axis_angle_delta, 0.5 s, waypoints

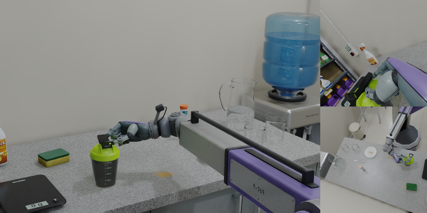R 680 -513 139, 50 83 -26, 86 -51 3, 9, tips 17 25 122, 15 70 123, 6 29 74, -8 26 70, -18 29 63. Camera 209 846 695, 21 -93 -29, -97 -23 3

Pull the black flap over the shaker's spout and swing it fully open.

position: -0.1 0.0 -0.6; rotation: -0.48 -0.88 0.01 16.1; gripper: 1.0; thumb: -0.1 0.0 0.0; index: 0.0 0.0 0.0; middle: 0.0 0.0 0.0; ring: -0.1 0.0 -0.1; little: 0.1 0.1 0.1
